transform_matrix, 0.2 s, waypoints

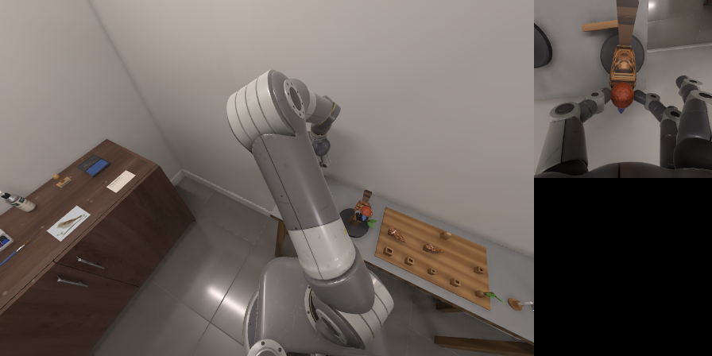R 596 9 1024, 8 -3 -100, 55 84 2, 35, tips 0 -31 175, 30 95 176, 0 27 177, -30 95 176. Base. Camera 12 162 1720, 57 4 -82, 7 -100 0
matrix: -0.832 0.549 0.078 0.596 0.548 0.836 -0.032 0.009 -0.083 0.016 -0.996 1.024; gripper: 0.035; thumb: 0.000 -0.031 0.175; index: 0.030 0.095 0.176; middle: 0.000 0.027 0.177; ring: -0.030 0.095 0.176
base: 0.000 0.000 0.000

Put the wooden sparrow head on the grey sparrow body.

matrix: -0.833 0.547 0.078 0.596 0.546 0.837 -0.036 0.009 -0.085 0.012 -0.996 1.024; gripper: 0.043; thumb: 0.000 -0.036 0.176; index: 0.030 0.096 0.176; middle: 0.000 0.031 0.178; ring: -0.030 0.094 0.176
base: 0.001 0.000 0.000
